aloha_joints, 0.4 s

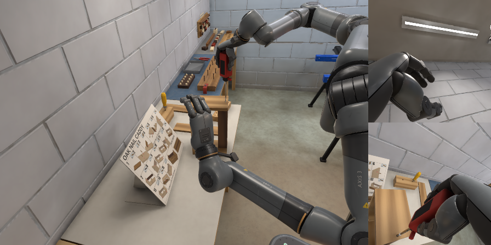R joints 78 62 -68 128 54 -94 97, 552 -92 481, 6 -1 -100, 96 -27 6, 35, tips 17 20 123, 26 72 125, 6 72 124, -14 66 120. L joints -27 41 0 121 15 48 25, 460 294 504, 85 -51 8, 12 3 -99, 41, tips 17 -18 123, 26 -76 125, 6 -76 124, -15 -77 121. Torso joints 904. Base. Camera 77 811 892, 52 -64 -57, -81 -58 -8
[-0.476, 0.720, 0.001, 2.118, 0.268, 0.841, 0.429, 0.43, 0.017, -0.018, 0.123, 0.026, -0.076, 0.125, 0.006, -0.076, 0.124, -0.015, -0.077, 0.121, 1.365, 1.088, -1.186, 2.238, 0.945, -1.637, 1.691, 0.37, 0.017, 0.020, 0.123, 0.026, 0.072, 0.125, 0.006, 0.072, 0.124, -0.014, 0.066, 0.120, 0.904, 0.000, 0.000, 0.000]

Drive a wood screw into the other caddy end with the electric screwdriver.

[-0.478, 0.720, 0.002, 2.119, 0.268, 0.842, 0.429, 0.44, 0.017, -0.017, 0.123, 0.026, -0.075, 0.125, 0.006, -0.076, 0.124, -0.015, -0.077, 0.121, 1.366, 1.088, -1.184, 2.240, 0.947, -1.639, 1.691, 0.21, 0.025, 0.071, 0.098, 0.024, 0.042, 0.114, 0.006, 0.054, 0.119, -0.014, 0.060, 0.118, 0.904, 0.000, 0.000, 0.000]
